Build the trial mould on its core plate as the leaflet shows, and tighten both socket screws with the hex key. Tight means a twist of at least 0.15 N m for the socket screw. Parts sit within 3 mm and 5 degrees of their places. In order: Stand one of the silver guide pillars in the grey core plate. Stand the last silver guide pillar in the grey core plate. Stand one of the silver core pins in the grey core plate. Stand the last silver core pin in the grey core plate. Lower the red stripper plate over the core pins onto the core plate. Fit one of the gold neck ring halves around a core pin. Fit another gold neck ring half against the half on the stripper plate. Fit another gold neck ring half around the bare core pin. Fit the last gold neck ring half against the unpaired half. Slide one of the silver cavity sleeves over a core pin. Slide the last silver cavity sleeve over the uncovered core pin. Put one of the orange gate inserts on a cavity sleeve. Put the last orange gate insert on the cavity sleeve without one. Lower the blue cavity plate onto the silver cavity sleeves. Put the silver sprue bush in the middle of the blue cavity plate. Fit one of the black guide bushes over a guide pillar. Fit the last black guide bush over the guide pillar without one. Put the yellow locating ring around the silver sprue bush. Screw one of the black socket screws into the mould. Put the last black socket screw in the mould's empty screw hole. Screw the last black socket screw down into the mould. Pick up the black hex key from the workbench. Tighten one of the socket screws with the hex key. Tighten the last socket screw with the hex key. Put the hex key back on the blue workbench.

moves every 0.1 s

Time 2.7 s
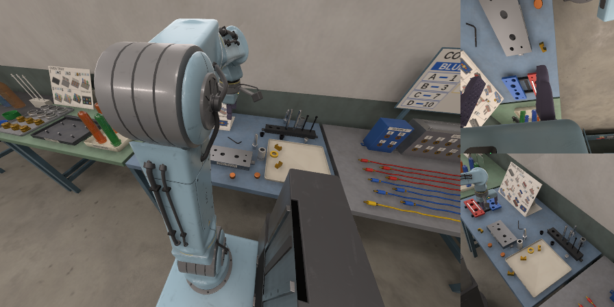C544 R498571370500600499477499403072e481516290 E423544

hold
B500500498
B500500493
B500500487
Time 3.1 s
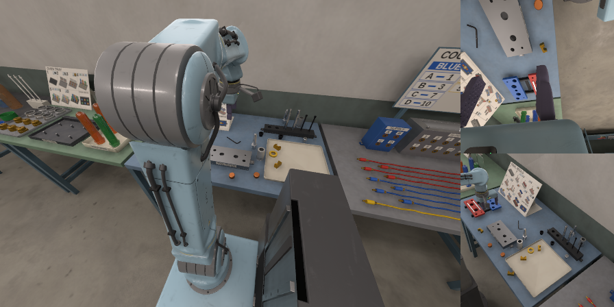C544 R498571370500600499477499403072e481516290 E423544

B500500480
B500500473
B500500467
B500500460
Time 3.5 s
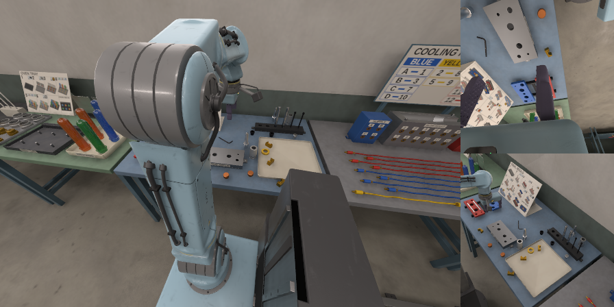C544 R498571370500600499477499403072e480516290 E423544

B500500455
B500500450
B500500444
B500500438
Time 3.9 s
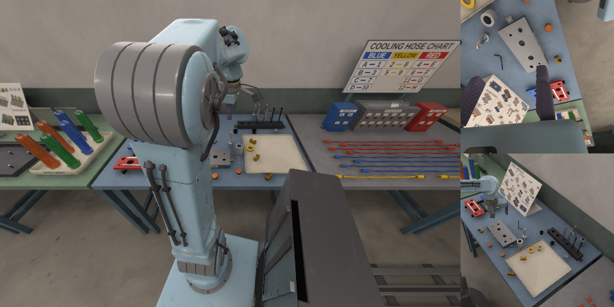C544 R498571370500600499477499403072e480516290 E423544

B500500435
B500500430
B500500427
B500500424
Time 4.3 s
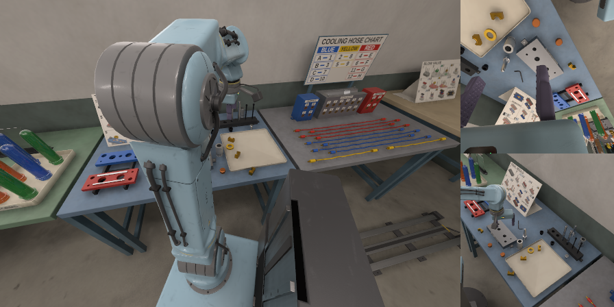C544 R498571370500600499477499403072e480516289 E423544

B500500421
B500500418
B500500417
B500500416
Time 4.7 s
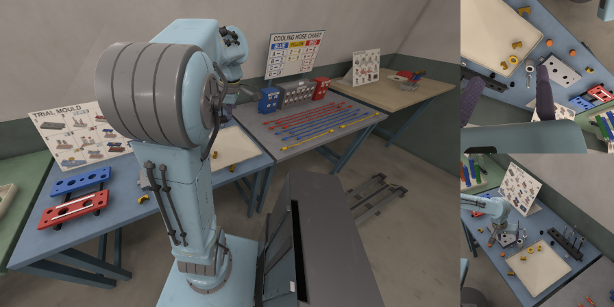C544 R498571370500600499477499403072e480516289 E423544

B500500416
B500500418
B500500417
B500500418
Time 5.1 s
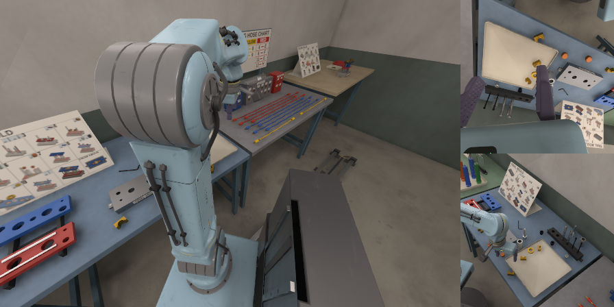C544 R498571370500600499477499403072e480516289 E423544

B500500421
B500500424
B500500426
B500500427
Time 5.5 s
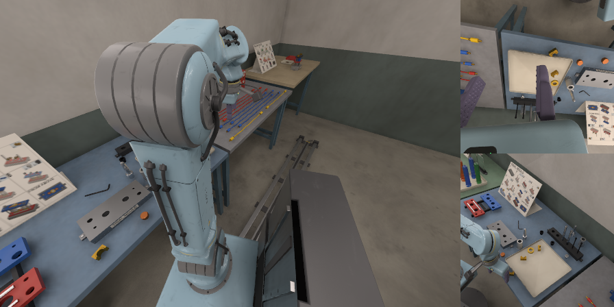C544 R498571370500600499477499403072e480516289 E423544

B500500431
B500500436
B500500440
B500500447
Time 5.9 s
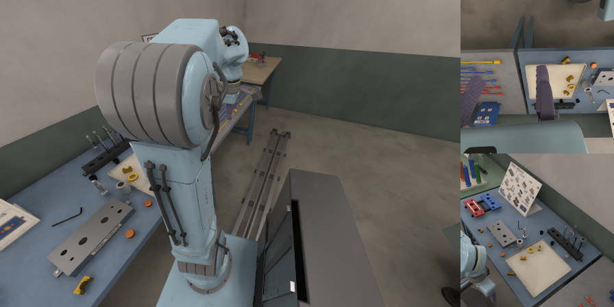C544 R498571370500600499477499403072e480516290 E423544

B500500451
B500500456
B500500463
B500500469
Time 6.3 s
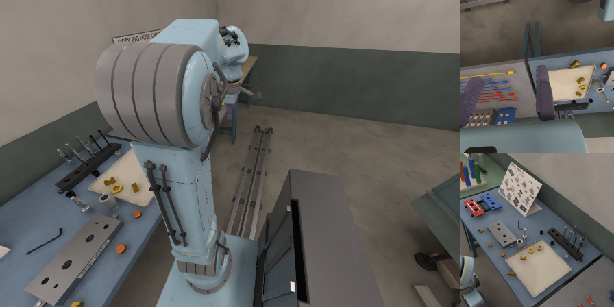C544 R498571370500600499477499403072e480516290 E423544

B500500476
B500500482
B500500488
hold
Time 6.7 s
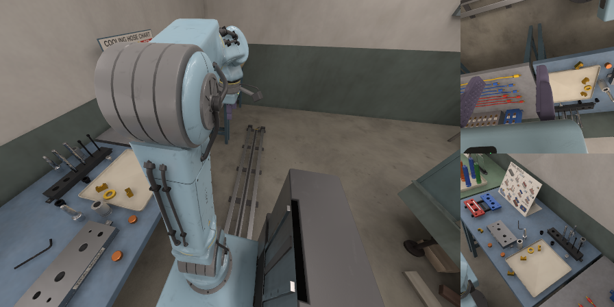C544 R498571370500600499477499403072e481516290 E423544

hold
hold
E505500
E523501
E552502
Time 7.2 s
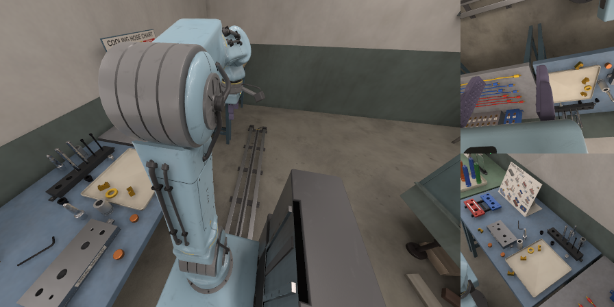C544 R502571370500600499475499403072e482516290 E424544

E584503
E614505
E635506
E648506
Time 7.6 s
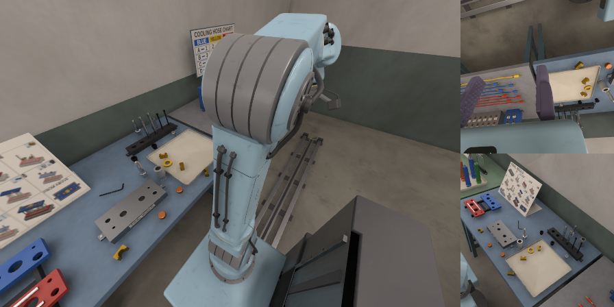C545 R561570355500600499436499423072e510516291 E449545

E652506
E646506
E630505
E602504
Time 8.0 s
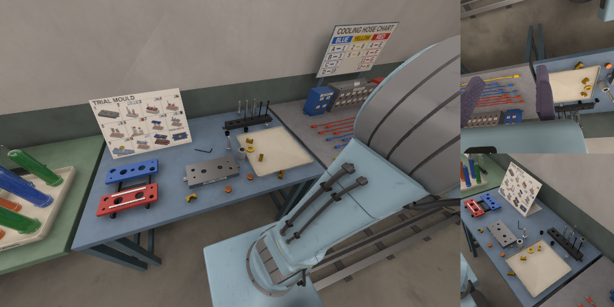C547 R624570292499600500403499476072e545515271 E486546

E570503
hold
hold
hold
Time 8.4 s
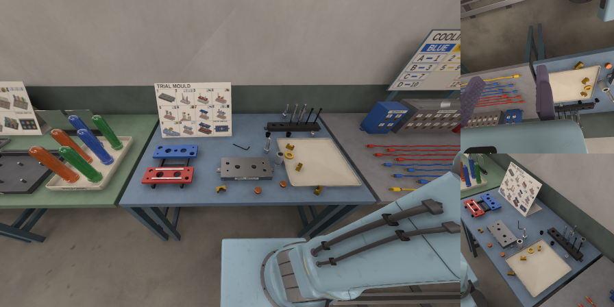C547 R635570260499600500400499500072e553515259 E500547

hold
hold
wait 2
B500497499
B500486499
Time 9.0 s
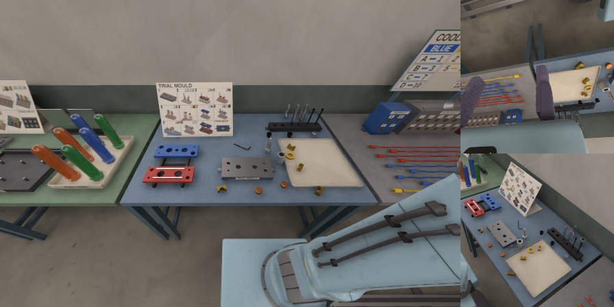C547 R635569259500600500400500501072e553515259 E500547

B500470500
B500457500
B500451500
B500451500
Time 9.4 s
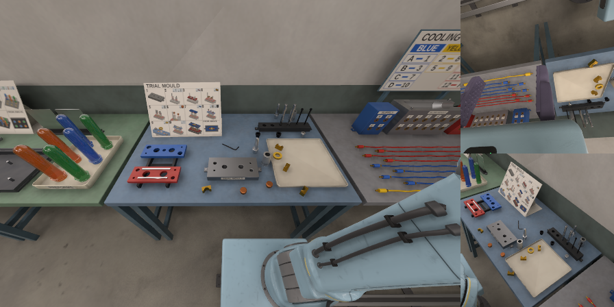C547 R635570259499600500400499501072e551515259 E500547

B500458500
B500471500
B500488500
hold
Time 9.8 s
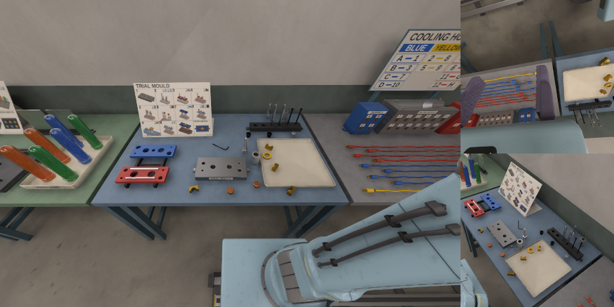C547 R635570259499600500400499501072e554515259 E500547

hold
R495497512501495499460 B500499500
R490494525502489499460
R484493539504484498460
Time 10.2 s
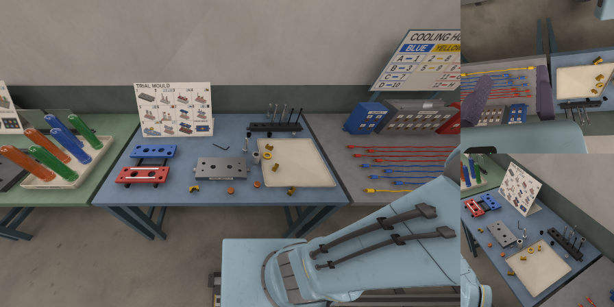C547 R632568267501600502401501489054e551515259 E500547

R481496546505481497500
R479497551504479496500
R478498553504478495500
R477499554505477495500
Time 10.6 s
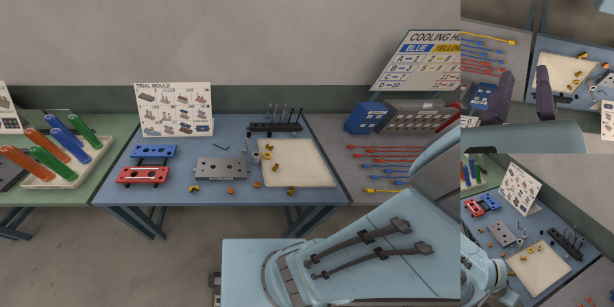C547 R623567289506599509410509458030e543515259 E500547

R478500554505477495500
R479501554504477494500
R479501553503478493500
R478501554504478493500
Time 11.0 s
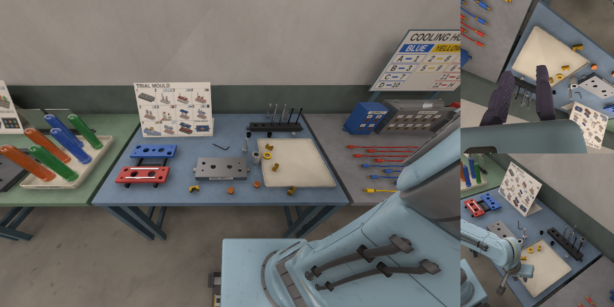C547 R614567313510598517430519431030e541515259 E500547

R478502553504478493500
R478503553503478492500
R479503554503479492500
R479504554503479492500
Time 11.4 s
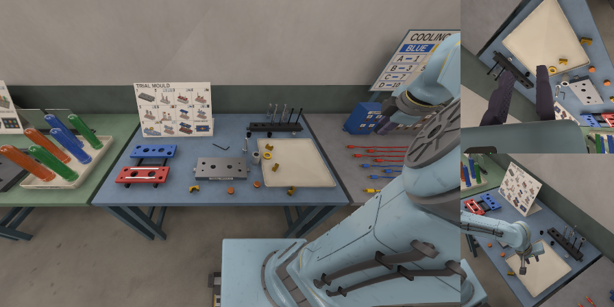C547 R604568337514596525459529413030e543515261 E500547

R479504553502479491500
R478505554502479490500
R479506553502479490500
R479506553502479490500
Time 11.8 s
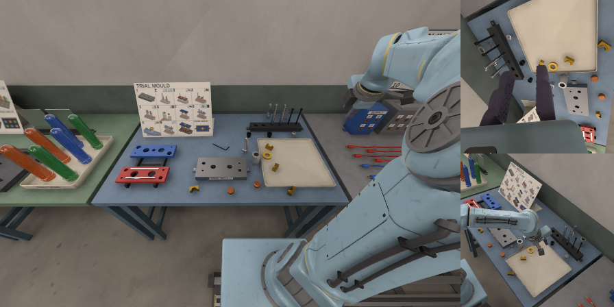C547 R595571360518593533494534406030e549515269 E500547

R480507552501480489500
R480507553501480489500e522507529
R479508555501480489500e523509532
R481510552501480488500
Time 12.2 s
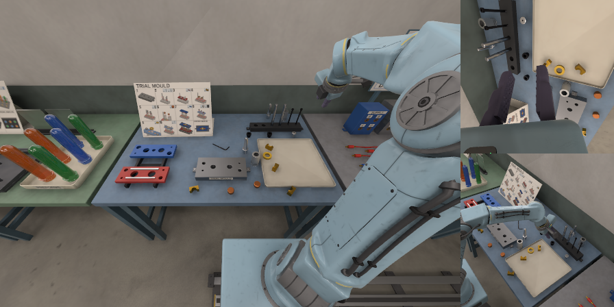C547 R585574384522589540528533410030e558518281 E500547

R479511552501480487500
R480512553501481487500
R481513552500482488500
R480516551500482487500
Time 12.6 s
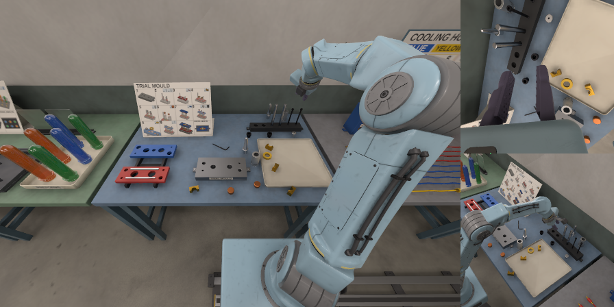C547 R576579407526585547559525423030e563525299 E500547

R480519552500482486500
R481522552500482486500
R482526550499483486500
R483532545499485487500
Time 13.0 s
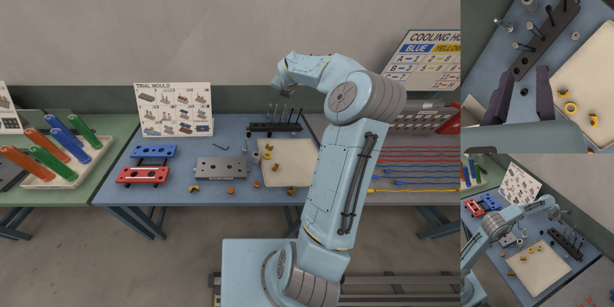C547 R567590428529580553580509441030e562536318 E500547

R485537540500487488500
R491538528500491492500
R496535516500495495500
R500522507
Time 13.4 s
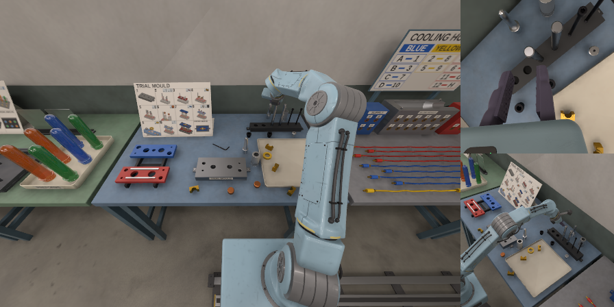C547 R563605439531577556587500451030e559546331 E500547

hold
hold
hold
hold
hold
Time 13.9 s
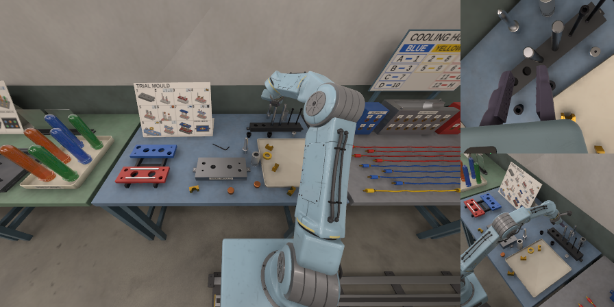C547 R563606439531577556587500451030e559547332 E500547

R504510504
R508520509
R510524513
R509520514
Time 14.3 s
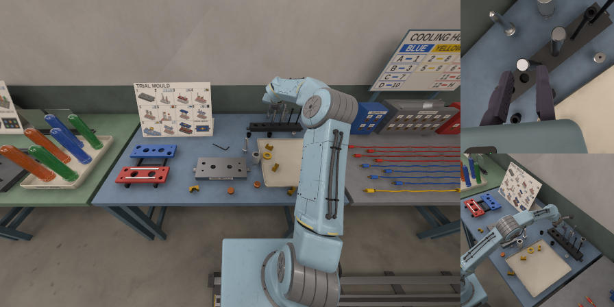C547 R567613443531577556587500451030e560551335 E500547

R507516512
R504513509500499500487
R500506505
R497501503
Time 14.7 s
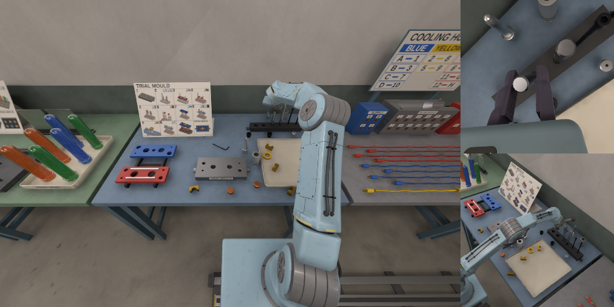C547 R568618447531577556588500452019e561557339 E500547

R497499502
hold
R500501500
R500500500500500500483
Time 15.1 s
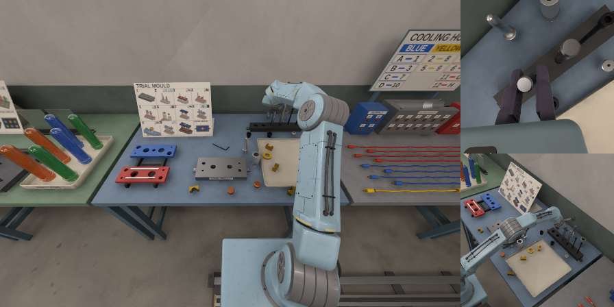C547 R567618447531577556588500452016e561557340 E500547

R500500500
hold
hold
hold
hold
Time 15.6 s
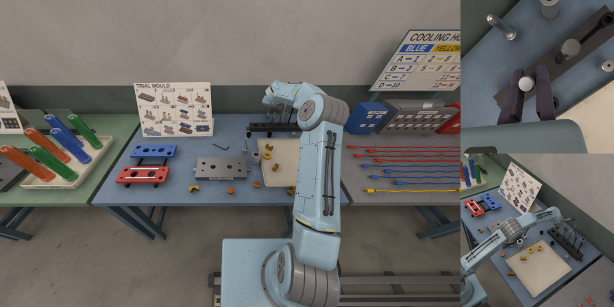C547 R567618447531577556588500452015e561557340 E500547

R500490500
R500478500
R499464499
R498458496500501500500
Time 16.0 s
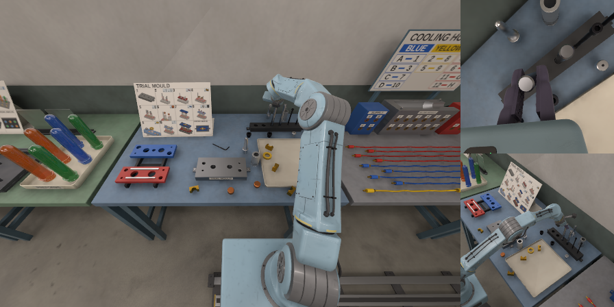C547 R567609447531577556588500452016e560555338 E500547

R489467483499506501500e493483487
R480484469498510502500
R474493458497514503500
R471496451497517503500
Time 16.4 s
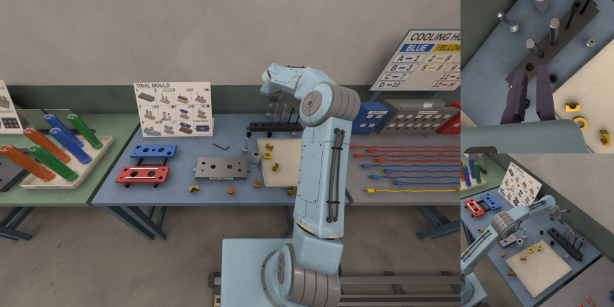C547 R560599435536579549580501440007e555545330 E500547

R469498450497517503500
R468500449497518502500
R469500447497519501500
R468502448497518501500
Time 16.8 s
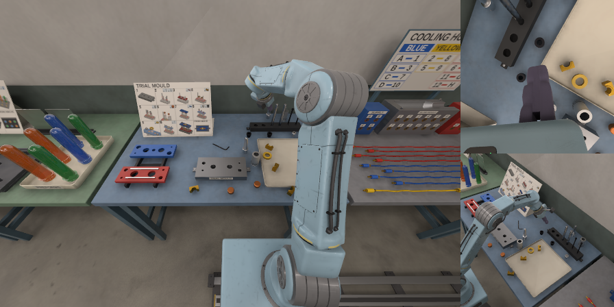C547 R546598413545582536561501421000e545534318 E500547

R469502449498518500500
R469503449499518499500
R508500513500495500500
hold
